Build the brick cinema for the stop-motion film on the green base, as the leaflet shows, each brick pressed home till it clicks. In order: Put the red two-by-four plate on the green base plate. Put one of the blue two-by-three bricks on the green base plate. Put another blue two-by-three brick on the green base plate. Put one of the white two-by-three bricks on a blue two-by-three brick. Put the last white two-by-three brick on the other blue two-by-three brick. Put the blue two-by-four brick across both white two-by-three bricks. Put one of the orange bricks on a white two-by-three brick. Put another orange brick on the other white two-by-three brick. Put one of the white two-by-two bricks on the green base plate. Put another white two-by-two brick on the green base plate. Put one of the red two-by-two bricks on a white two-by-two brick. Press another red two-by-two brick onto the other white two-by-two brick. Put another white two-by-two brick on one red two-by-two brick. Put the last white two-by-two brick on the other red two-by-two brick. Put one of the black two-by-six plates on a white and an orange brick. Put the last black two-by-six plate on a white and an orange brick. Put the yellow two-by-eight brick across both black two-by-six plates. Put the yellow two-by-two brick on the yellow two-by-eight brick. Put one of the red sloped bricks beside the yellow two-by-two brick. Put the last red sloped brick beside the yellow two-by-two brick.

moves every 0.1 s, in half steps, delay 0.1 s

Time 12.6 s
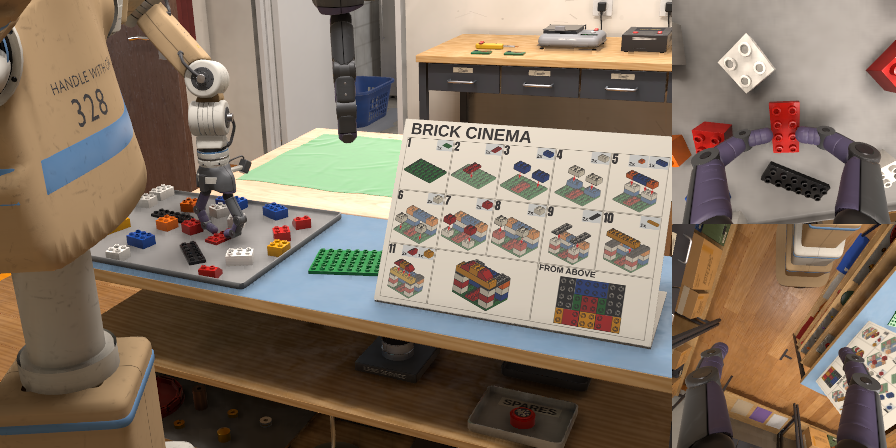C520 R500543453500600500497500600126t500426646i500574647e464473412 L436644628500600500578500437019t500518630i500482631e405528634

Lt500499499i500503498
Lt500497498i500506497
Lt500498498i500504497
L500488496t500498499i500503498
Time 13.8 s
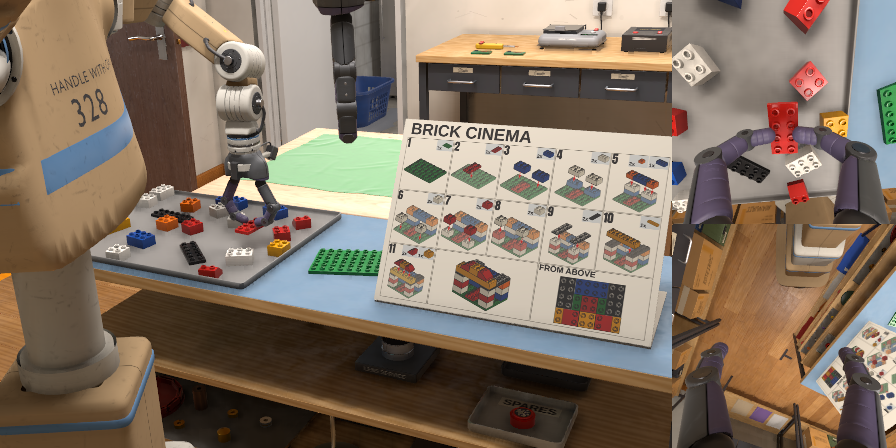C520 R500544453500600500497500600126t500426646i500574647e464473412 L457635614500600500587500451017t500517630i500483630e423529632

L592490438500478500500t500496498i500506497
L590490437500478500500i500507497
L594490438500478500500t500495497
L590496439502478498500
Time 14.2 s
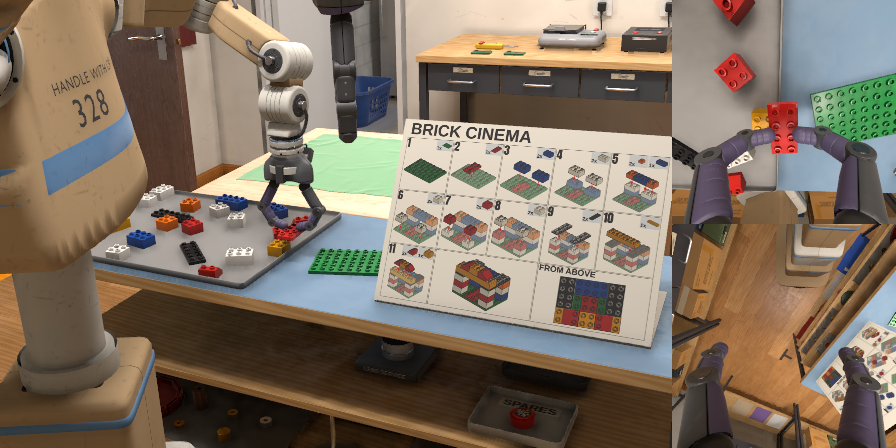C520 R500543453500600500497500600126t500426646i500574647e464473412 L478633601500600500594500466017t500517630i500483630e444533624

L585504441502480498500t500496498i500506497
L571516450500482500500t500498499i500504498
L547530466500488498500t500497499i500505498
L524532482500494498500t500497498i500506497
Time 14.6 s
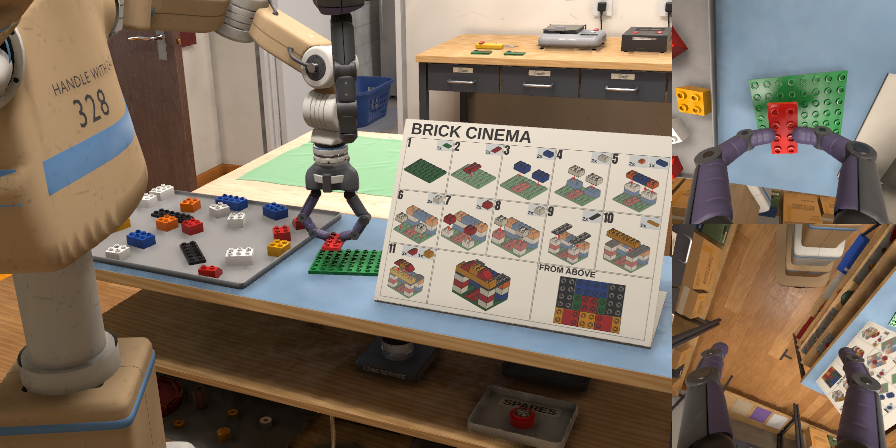C520 R500543453500600500497500600126t500426646i500574647e464473412 L495636590499600500598501479017t500517630i500483631e458537613

L505526492t500496498
L498514498
L496506500500500498500t500498499i500503499
L498500498
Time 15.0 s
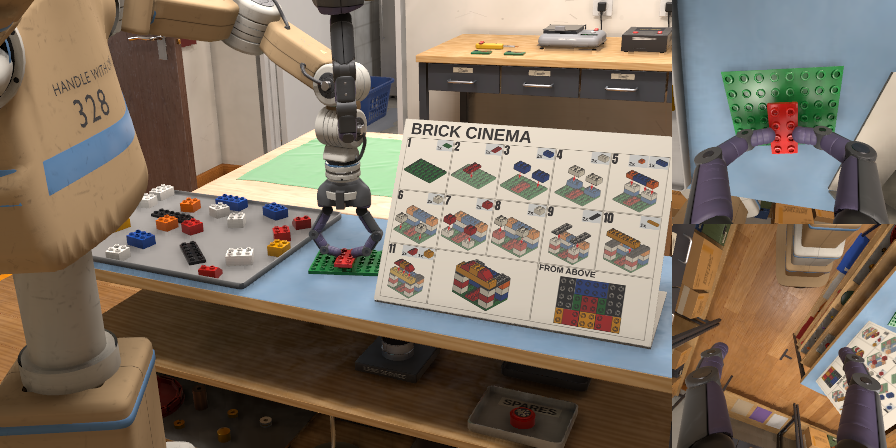C520 R500543453500600500497500600126t500426646i500574647e464473412 L496642588499600500598501481017t500517630i500483631e459540611

hold
hold
hold
L500498500
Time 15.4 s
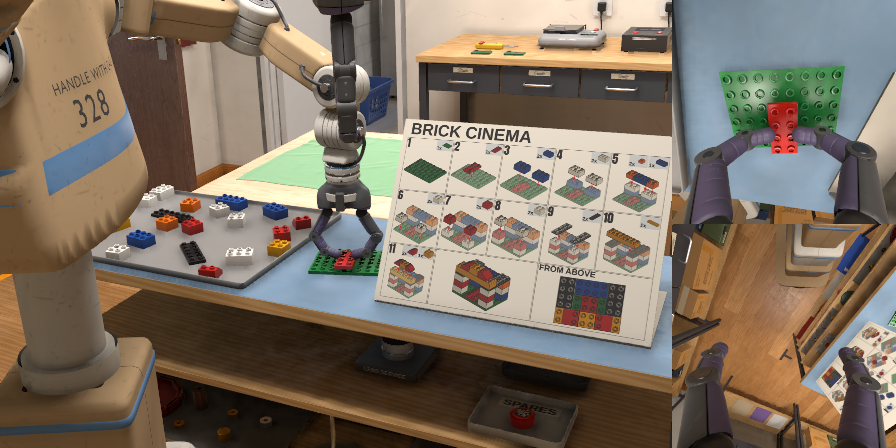C520 R500543453500600500497500600126t500426646i500574647e464473412 L497642588500600500598500481017t500517630i500483631e459540611

L502498500500498500500
L500498496
L496498496
L494498499
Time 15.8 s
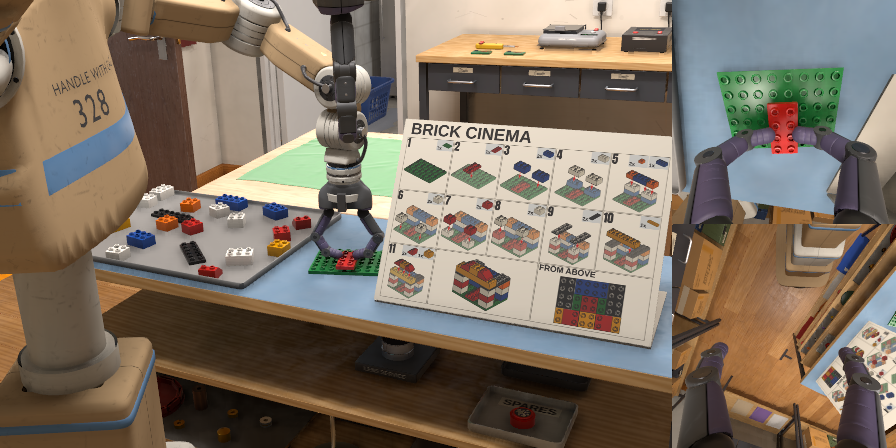C520 R500543453500600500497500600126t500426646i500574647e464473412 L497642588500600500598500482017t500517630i500483631e459540610

L496498504
L500498502
L502498498
L500500496
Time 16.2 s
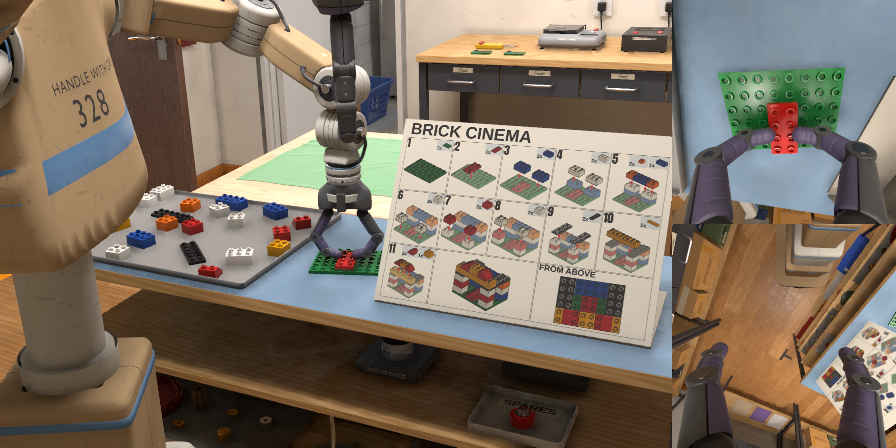C520 R500543453500600500497500600126t500426646i500574647e464473412 L497642589500600500598500482017t500517630i500483631e459540610

L496504496i500504498
L496518496
L496530496t500497499i500505498
L494528497t500497500i500507499
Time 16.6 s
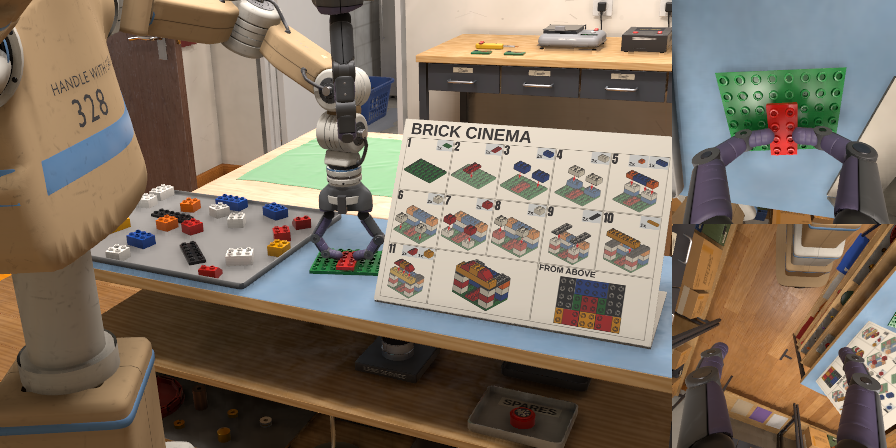C520 R500543453500600500497500600126t500426646i500574647e464473412 L497644589500600500598500482018t500517628i500482628e459542610

Lt500496500i500508499
Li500509499
hold
hold
L494506497t500497501i500507500
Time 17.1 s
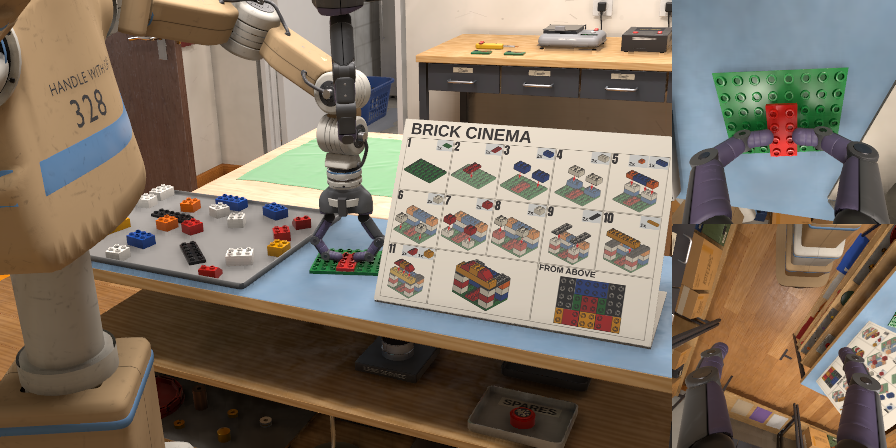C520 R500544453500600500497500600126t500426646i500574647e464473412 L497644589500600500598500482018t500517627i500482627e459542610

L494494497t500499500i500503500
L494492496t500500499i500499499
L494490496i500499499
L494478497t500500499
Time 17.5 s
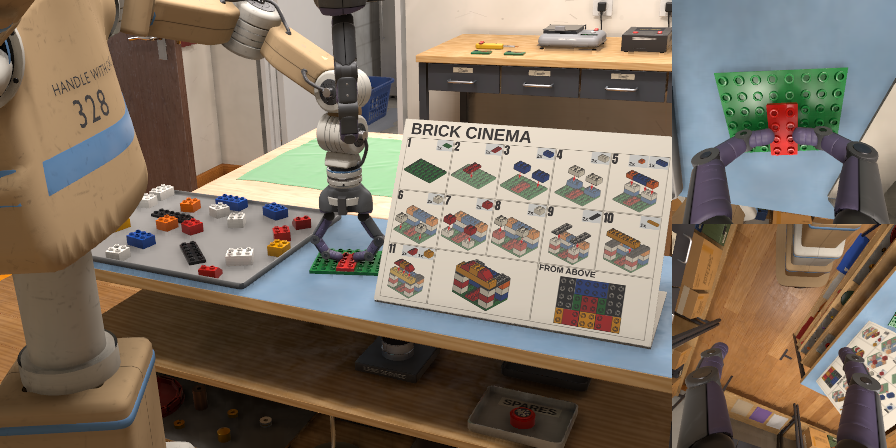C520 R500544453500600500497500600126t500426646i500574647e464473412 L497644588500600500598500482018t500517627i500482628e459541610

L496468498
L498464498t500503501i500500501
L498466498t500504502i500499502
L498478498t500504502i500498502
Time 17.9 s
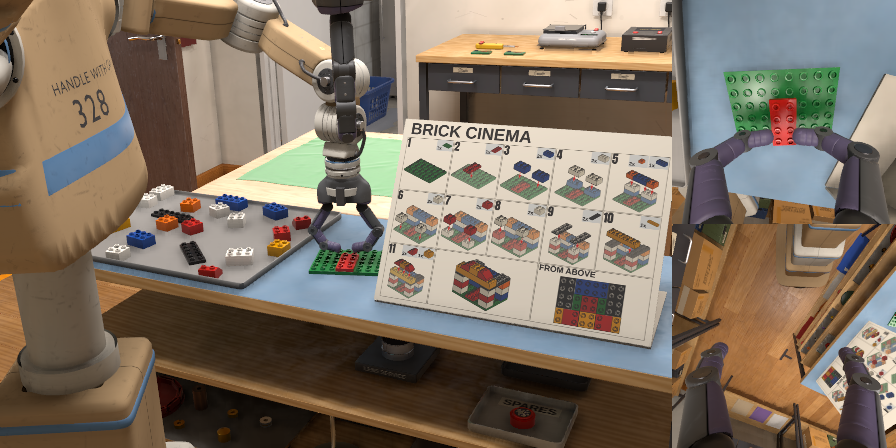C520 R500543453500600500497500600126t500426646i500574647e464473412 L497638588500600500598500482020t500518627i500481628e458538612

Lt500502502i500498502
hold
hold
Lt500502503i500497503
Lt500512511i500487511
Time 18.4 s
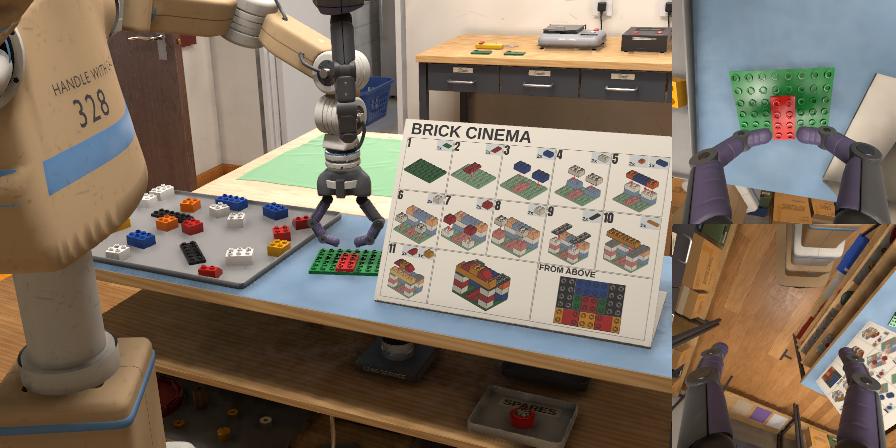C520 R500543453500600500497500600126t500426646i500574647e464473412 L497636588500600500598500482026t500522630i500479631e458537612

Lt500532517i500467517
Lt500541514i500459514
Lt500540505i500464506
Lt500525499i500475499
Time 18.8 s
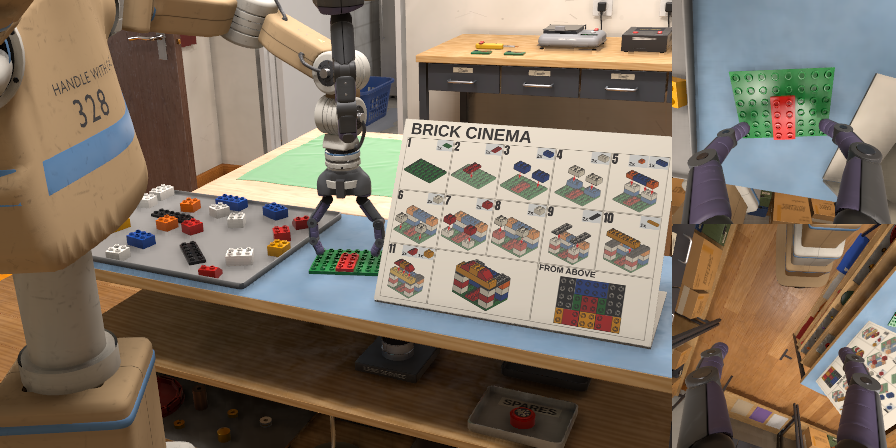C520 R500543453500600500497500600126t500426646i500574647e464473412 L497636588500600500598500482107t500563648i500439648e458537612

hold
hold
hold
Li500499500
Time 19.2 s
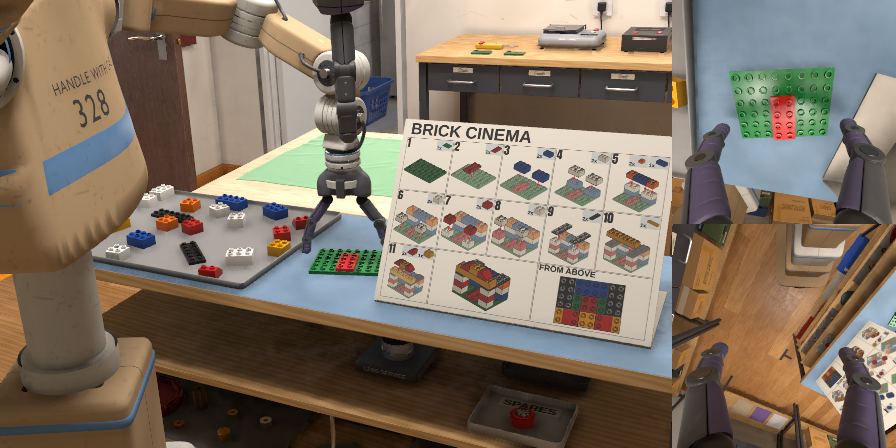C520 R500543453500600500497500600126t500426646i500574647e464473412 L497636588500600500598500482126t500575646i500427646e458537612

L493496507t500488500i500513500
L486494521t500487500i500513500
L479492532500496500500t500488500i500512500
L472492540500492500500t500492500i500511500
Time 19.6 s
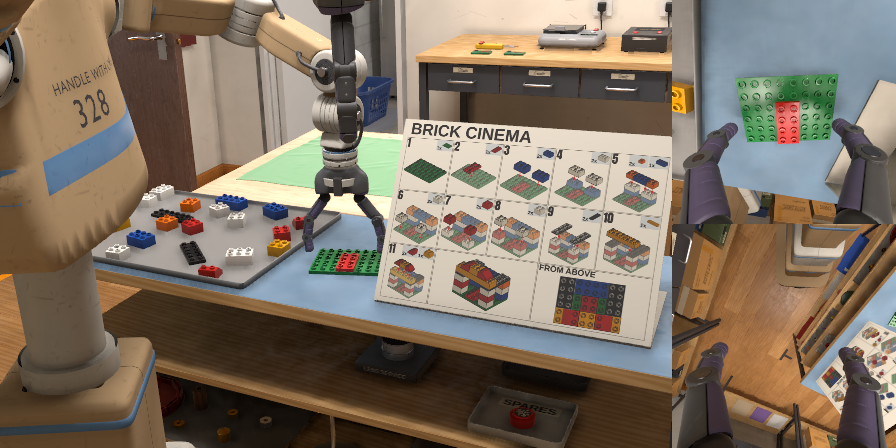C520 R500543453500600500497500600126t500426646i500574647e464473412 L495636593500600500599500483106t500562646i500439647e455537615

L472492544500486500500t500494500i500512500e474488524
L472492544500484500500t500495500i500512500
L472492544500482500500t500495500i500511500
L472492544500482500500t500493500i500512500
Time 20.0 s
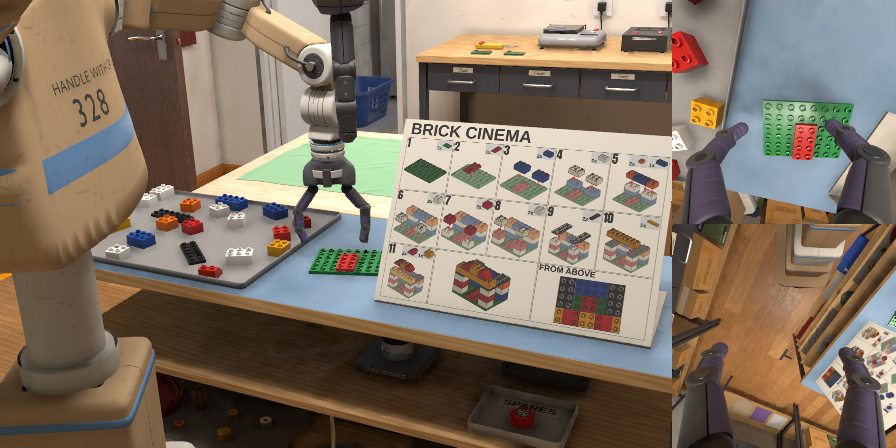C520 R500543453500600500497500600126t500426646i500574647e464473412 L489635602500600499600500494086t500555646i500452647e448534621

L472490544502482500500t500492500i500512500
L472490544502482500500t500491500i500512500
L472492544500480500500t500492500i500511500
L472492546500480500500t500492500i500505500
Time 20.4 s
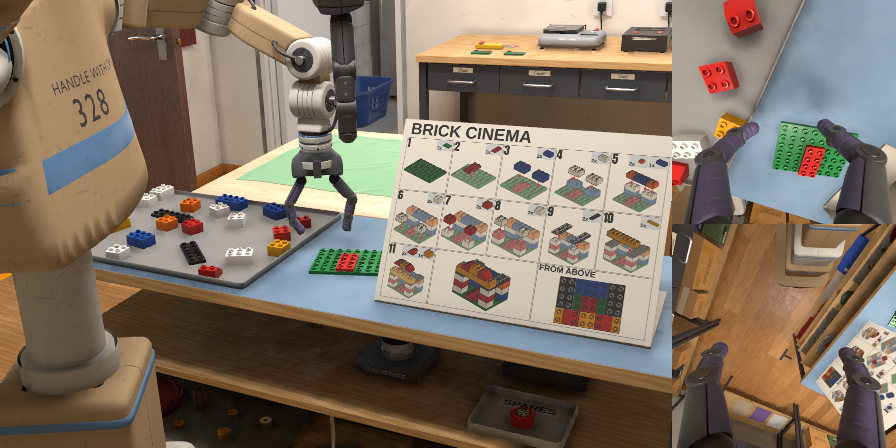C520 R500543453500600500497500600126t500426646i500574647e464473412 L484633612500600500600500508063t500545646i500466647e441533626

L472492544500482500500t500492500i500504500
L472492544500482500500t500489500
L472492544500482500500t500499499i500504499
L472490544502482500500t500496499i500509498
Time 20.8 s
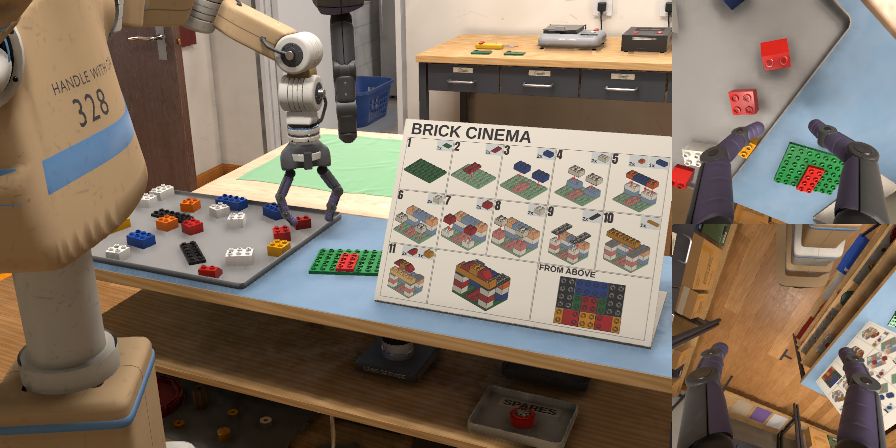C520 R500543453500600500497500600126t500426646i500574647e464473412 L478632623500600499598500522049t500535646i500470647e433532629

L472490544502482500500t500499500i500502500
L472492546500482500500t500494499i500505499
L472492546500482500500t500496501i500496501
L472490544500482500500
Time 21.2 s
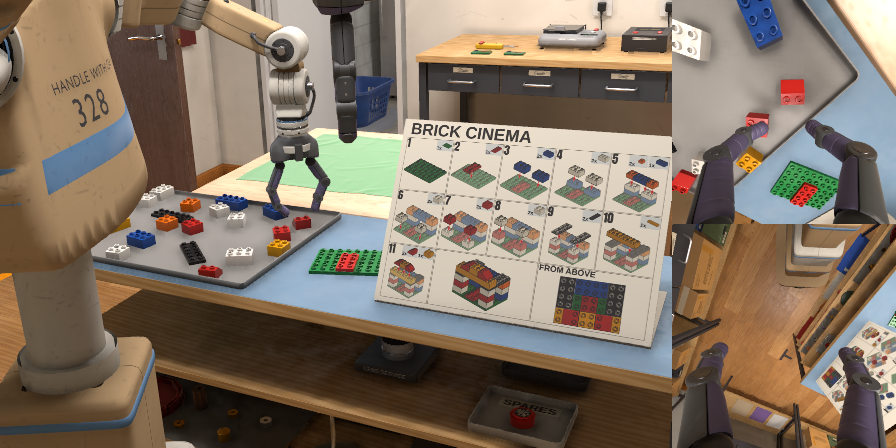C520 R500543453500600500497500600126t500426646i500574647e464473412 L473631633500600500594500535040t500531645i500474646e428531631

L472490544500482500500t500499501
L472492544500482500500
L472492544502482500500
L472492544502482500500i500499500
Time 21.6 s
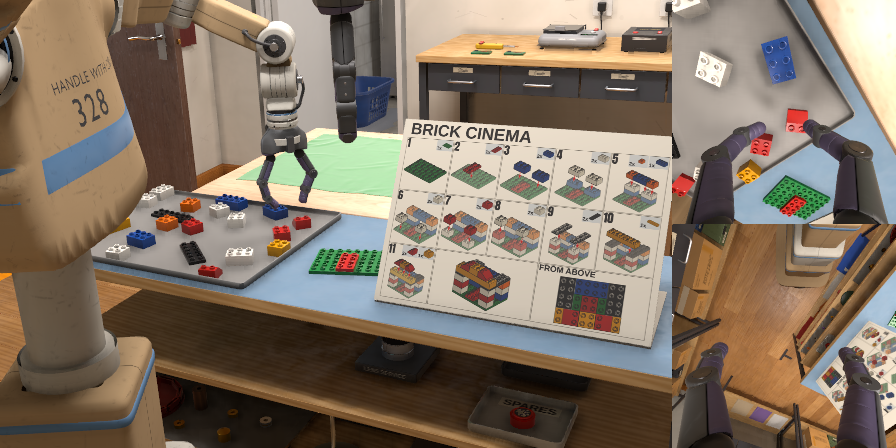C520 R500543453500600500497500600126t500426646i500574647e464473412 L468630641500600499589500546043t500531646i500471647e424530632

L472492544500482500500
L472494544500482500500
L474500542502484500500
L479510534502486500500
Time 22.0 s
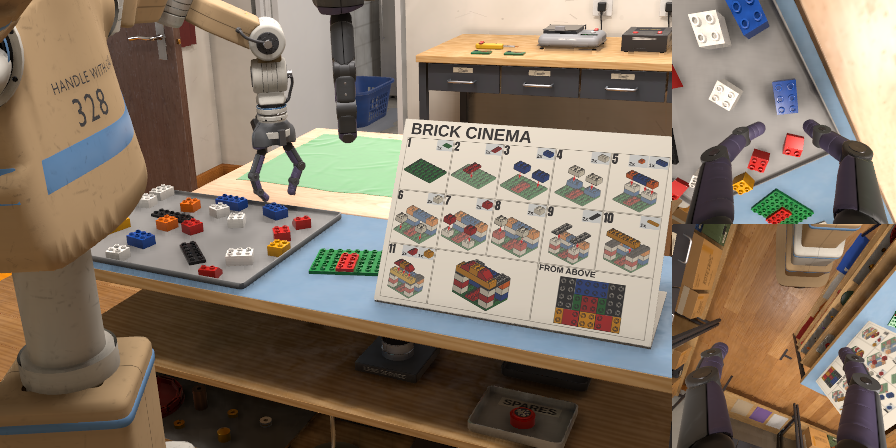C520 R500543453500600500497500600126t500426646i500574647e464473412 L462630652500600500581500558044t500531646i500470647e420530633

L484514523500490500500
L491514509
L496510500
L498502498
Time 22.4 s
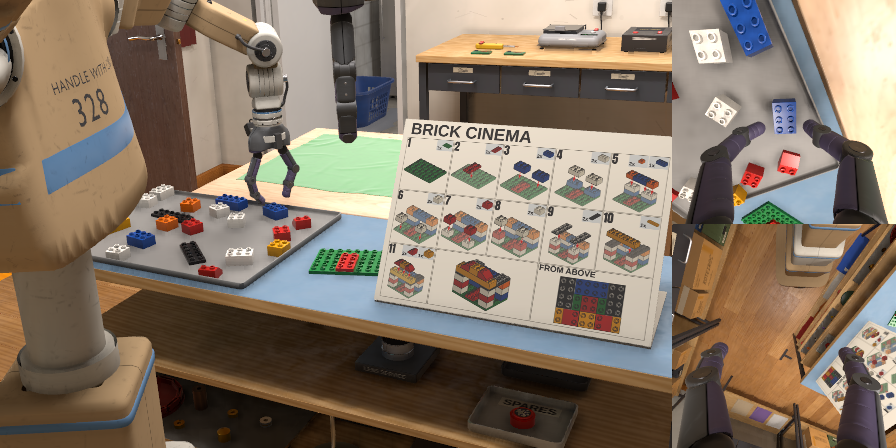C520 R500543453500600500497500600126t500426646i500574647e464473412 L460634656500600499578501562044t500531646i500470647e422531632

hold
hold
L498506498
L498516498t500494500i500505500
L498522496
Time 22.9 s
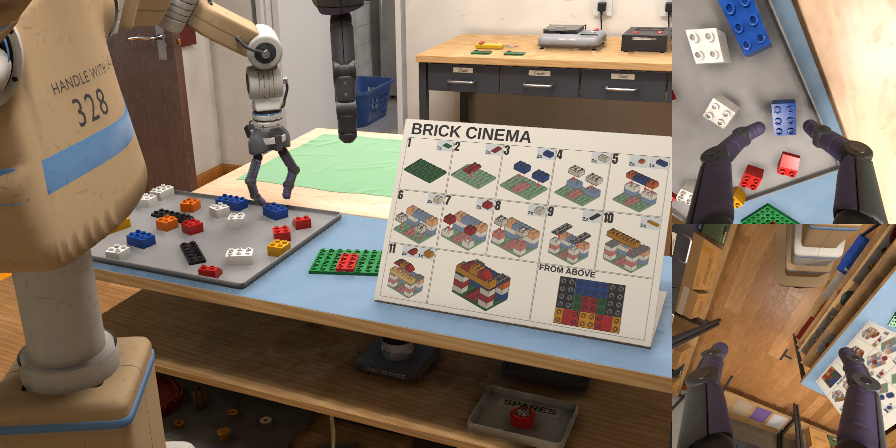C520 R500543453500600500497500600126t500426646i500574647e464473412 L460635656500600499579500562044t500530646i500470647e423532632

L498520498t500494500i500505500
L498514498t500494500i500505500
L496506498t500494500i500505500
L496500498t500494500i500505500
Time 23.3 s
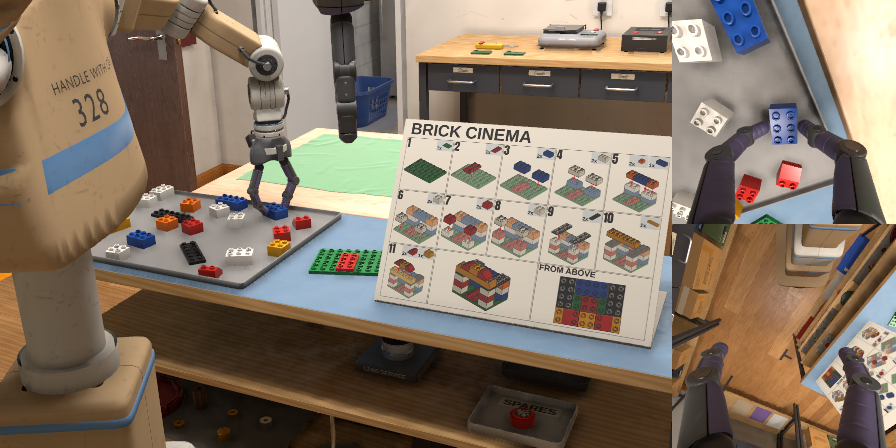C520 R500543453500600500497500600126t500426646i500574647e464473412 L460639656500600499579501562030t500523646i500476647e424534632

L498496498t500494498i500508498
L498484496t500482492i500526489
L503472490502498500500t500472485i500541478
L518464473502492500500t500470484i500544474
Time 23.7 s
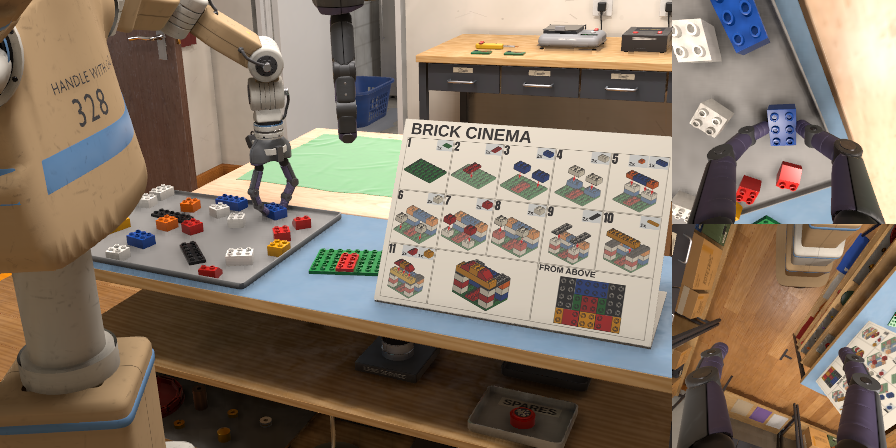C520 R500543453500600500497500600126t500426646i500574647e464473412 L460638656500600500578500562026t500520646i500477646e423533632

L538464453500486500500t500470484i500545473
L551470438500480500500t500471485
L565478425500474500500e541496487
L567486419500472500500
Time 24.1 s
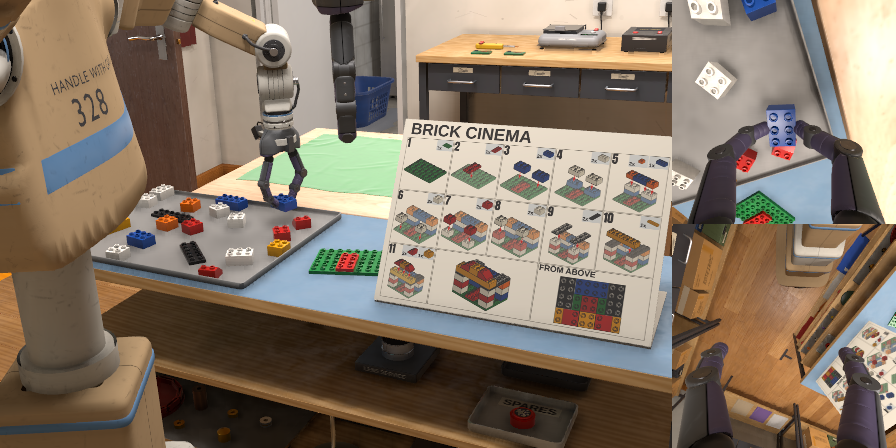C520 R500543453500600500497500600126t500426646i500574647e464473412 L469632645500600501570500571025t500518645i500477646e427531631

L565488421498472500500
L565490419498472500500
L565490421500472500500
L567490419500472500500
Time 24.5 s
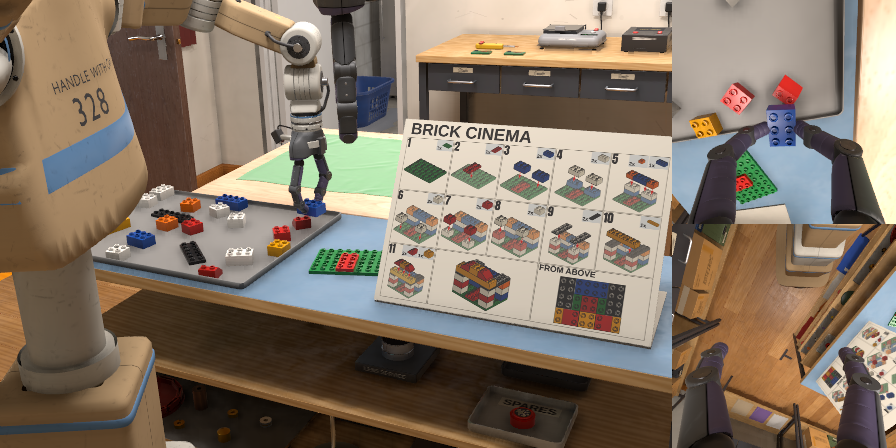C520 R500543453500600500497500600126t500426646i500574647e464473412 L484630629500600500554500584025t500518645i500477646e439533627

L567492419500472500500
L565494421500472500500
L565496419500470500500
L561502425500472500500
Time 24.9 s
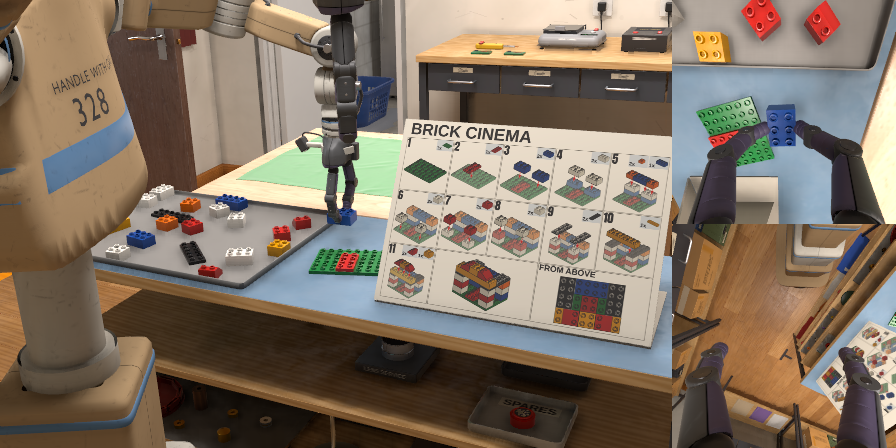C520 R500543453500600500497500600126t500426646i500574647e464473412 L499629612500600500535500594025t500518645i500477646e453536617

L554512432500476498500
L538526451500482498500
L520534474500490498500
L505528488
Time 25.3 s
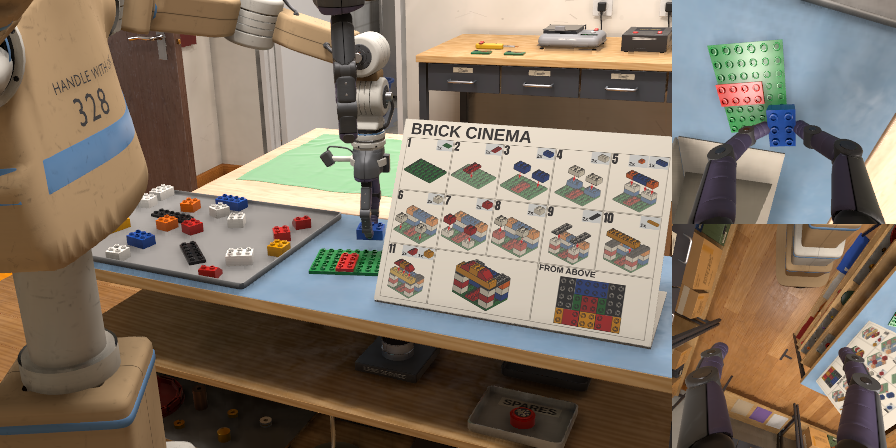C520 R500543453500600500497500600126t500426646i500574647e464473412 L509634600500600500519500598025t500518645i500477646e463540607

L498516496
L496508498500500500500
hold
L498498498
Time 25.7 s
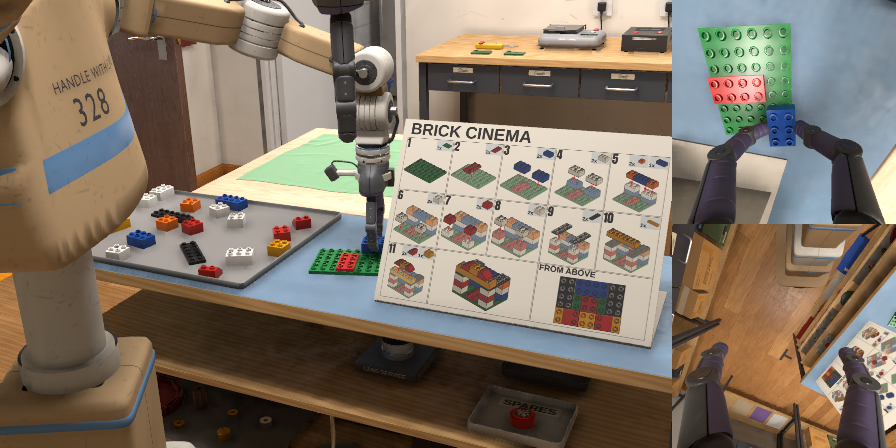C520 R500543453500600500497500600126t500426646i500574647e464473412 L510638599500600500518500598025t500518645i500477646e463542605

hold
hold
hold
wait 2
L494496497
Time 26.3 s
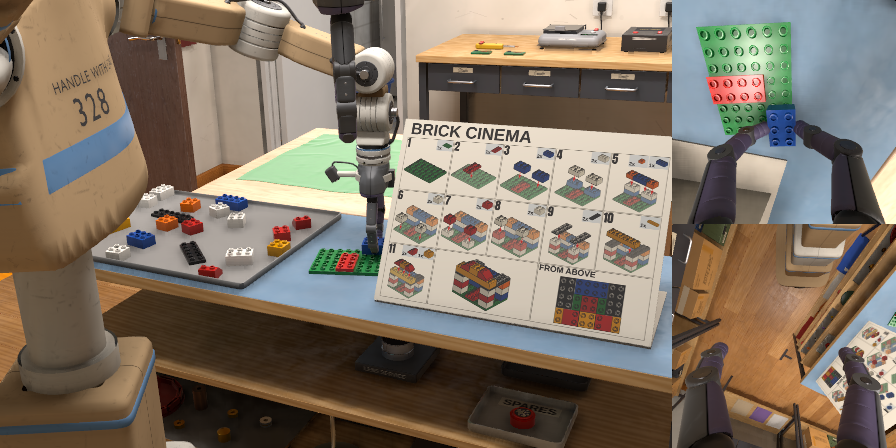C520 R500543453500600500497500600126t500426646i500574647e464473412 L510638599500600500518500598025t500518645i500477646e463542605

hold
hold
hold
L492496497498500500500
L488496497496500500500
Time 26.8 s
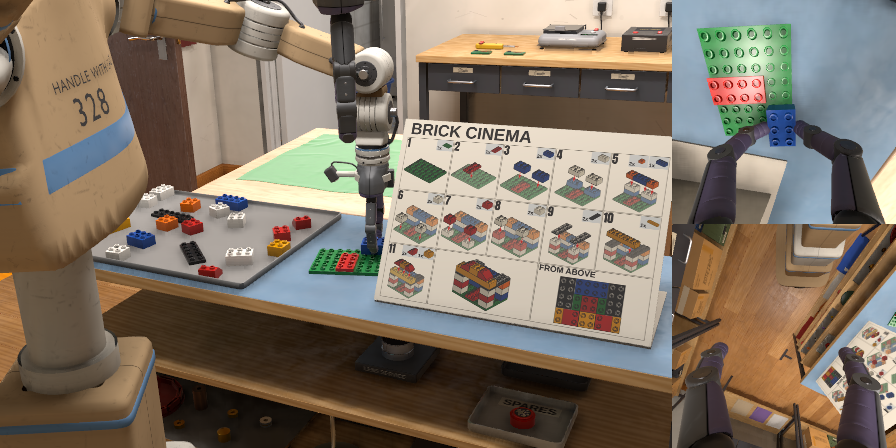C520 R500543453500600500497500600126t500426646i500574647e464473412 L510638599500600499518501598025t500518645i500477646e463542606

L492496499
L498498500
hold
L499498494
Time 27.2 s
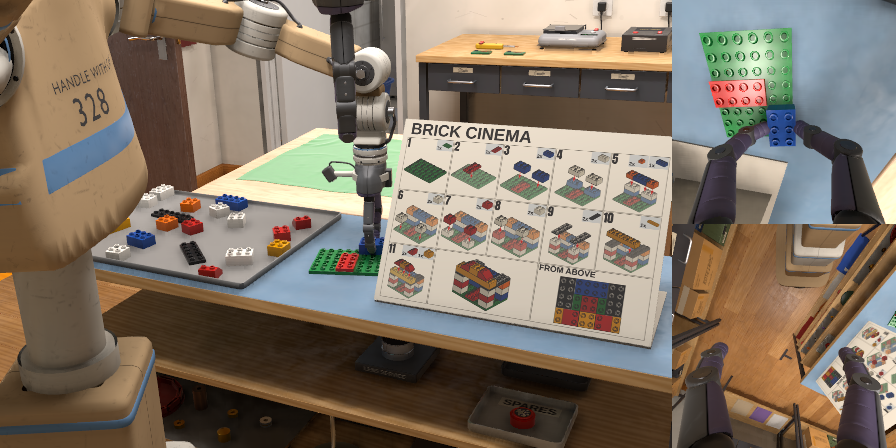C520 R500543453500600500497500600126t500426646i500574647e464473412 L509638600500600498518502598025t500518645i500477646e462542606

L495496494
L490496497
L494498499
L498502500
